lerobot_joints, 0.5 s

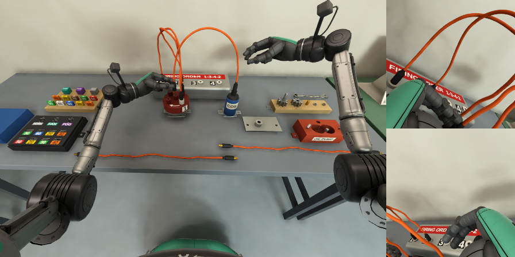R joints 51 24 -7 70 77 -72 20, 646 -171 256, -5 88 -47, 100 7 4, 24, tips 15 27 124, 24 66 126, 6 66 125, -10 40 66, -22 39 60. L joints 38 12 -3 63 89 -56 8, 652 105 150, 2 -99 -14, -100 -2 -1, 7, tips 14 -29 125, 24 -50 126, 5 -53 126, -10 -43 56, -22 -42 51. Torso joints 305. Base. Camera 110 2 498, 66 2 -75, 3 -100 0
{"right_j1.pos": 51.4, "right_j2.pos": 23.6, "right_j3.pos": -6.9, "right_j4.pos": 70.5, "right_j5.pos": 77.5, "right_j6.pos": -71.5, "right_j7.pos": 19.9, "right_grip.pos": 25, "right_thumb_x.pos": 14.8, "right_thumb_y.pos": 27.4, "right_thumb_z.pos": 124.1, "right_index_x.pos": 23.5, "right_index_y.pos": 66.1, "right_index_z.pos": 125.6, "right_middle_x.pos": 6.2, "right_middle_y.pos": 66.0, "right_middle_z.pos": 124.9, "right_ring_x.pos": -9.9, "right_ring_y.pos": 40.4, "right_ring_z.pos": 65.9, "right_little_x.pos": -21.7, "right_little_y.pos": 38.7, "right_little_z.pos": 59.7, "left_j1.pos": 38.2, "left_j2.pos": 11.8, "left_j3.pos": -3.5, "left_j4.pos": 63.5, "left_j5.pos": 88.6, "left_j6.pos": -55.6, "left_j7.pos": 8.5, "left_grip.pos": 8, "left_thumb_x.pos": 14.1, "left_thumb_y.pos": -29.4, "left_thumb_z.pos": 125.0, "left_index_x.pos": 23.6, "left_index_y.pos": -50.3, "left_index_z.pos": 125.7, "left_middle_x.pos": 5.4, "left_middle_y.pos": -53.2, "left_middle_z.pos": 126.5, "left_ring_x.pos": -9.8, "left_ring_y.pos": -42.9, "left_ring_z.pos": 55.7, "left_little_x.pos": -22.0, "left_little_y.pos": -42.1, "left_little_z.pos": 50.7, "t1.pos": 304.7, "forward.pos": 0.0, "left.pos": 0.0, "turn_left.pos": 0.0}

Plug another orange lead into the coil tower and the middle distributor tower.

{"right_j1.pos": 51.4, "right_j2.pos": 23.6, "right_j3.pos": -6.9, "right_j4.pos": 70.4, "right_j5.pos": 77.5, "right_j6.pos": -71.5, "right_j7.pos": 19.9, "right_grip.pos": 24, "right_thumb_x.pos": 15.1, "right_thumb_y.pos": 27.2, "right_thumb_z.pos": 124.0, "right_index_x.pos": 23.5, "right_index_y.pos": 66.3, "right_index_z.pos": 125.9, "right_middle_x.pos": 6.2, "right_middle_y.pos": 65.9, "right_middle_z.pos": 124.9, "right_ring_x.pos": -10.0, "right_ring_y.pos": 40.0, "right_ring_z.pos": 66.2, "right_little_x.pos": -21.5, "right_little_y.pos": 38.6, "right_little_z.pos": 59.7, "left_j1.pos": 38.8, "left_j2.pos": 12.8, "left_j3.pos": -6.1, "left_j4.pos": 60.3, "left_j5.pos": 93.8, "left_j6.pos": -53.8, "left_j7.pos": 4.1, "left_grip.pos": 0, "left_thumb_x.pos": 17.3, "left_thumb_y.pos": -53.7, "left_thumb_z.pos": 116.9, "left_index_x.pos": 20.7, "left_index_y.pos": -39.5, "left_index_z.pos": 121.7, "left_middle_x.pos": 5.3, "left_middle_y.pos": -42.4, "left_middle_z.pos": 120.1, "left_ring_x.pos": -9.9, "left_ring_y.pos": -43.1, "left_ring_z.pos": 55.5, "left_little_x.pos": -21.6, "left_little_y.pos": -42.1, "left_little_z.pos": 50.7, "t1.pos": 305.1, "forward.pos": 0.0, "left.pos": 0.0, "turn_left.pos": 0.0}
